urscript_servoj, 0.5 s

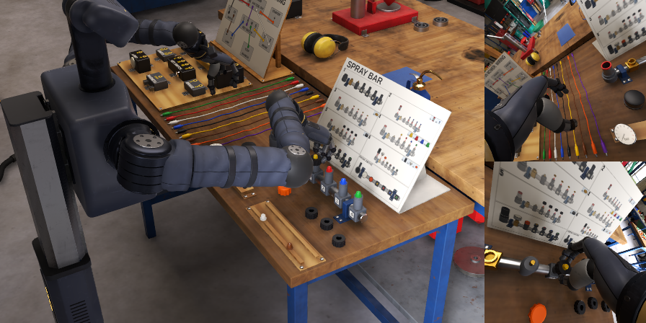R joints 75 13 -85 83 38 -87 88, 616 -11 952, 0 1 -100, 95 -30 0, 25, tips 9 26 124, 24 66 125, 6 67 125, -10 43 56, -22 41 51. L joints 92 76 -89 124 59 -73 63, 496 328 1062, 0 0 -100, -98 -18 0, 60, tips 15 -9 124, 24 -84 125, 6 -85 126, -10 -40 66, -21 -39 60. Torso joints 741. Base. Camera -232 -1348 1985, 35 76 -55, 89 -45 -5
servoj([1.3024, 0.2257, -1.4908, 1.4463, 0.6660, -1.5201, 1.5408]) # right
rq_move(189) # right
set_thumb([0.009, 0.026, 0.124]) # right
set_index([0.024, 0.066, 0.125]) # right
set_middle([0.006, 0.067, 0.125]) # right
set_ring([-0.010, 0.043, 0.056]) # right
set_little([-0.022, 0.041, 0.051]) # right
servoj([1.6023, 1.3277, -1.5527, 2.1683, 1.0356, -1.2817, 1.1001]) # left
rq_move(95) # left
set_thumb([0.015, -0.009, 0.124]) # left
set_index([0.024, -0.084, 0.125]) # left
set_middle([0.006, -0.085, 0.126]) # left
set_ring([-0.010, -0.040, 0.066]) # left
set_little([-0.021, -0.039, 0.060]) # left
set_torso([0.741])
set_base([0.000, 0.000, 0.0000])

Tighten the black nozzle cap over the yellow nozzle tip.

servoj([1.2948, 0.1181, -1.4679, 1.3138, 0.6598, -1.7011, 1.7608]) # right
rq_move(231) # right
set_thumb([0.022, 0.050, 0.117]) # right
set_index([0.023, 0.057, 0.122]) # right
set_middle([0.006, 0.056, 0.120]) # right
set_little([-0.021, 0.041, 0.052]) # right
servoj([1.5992, 1.3275, -1.5547, 2.1652, 1.0338, -1.2766, 1.0995]) # left
set_middle([0.006, -0.085, 0.125]) # left
set_little([-0.022, -0.039, 0.059]) # left
set_torso([0.742])
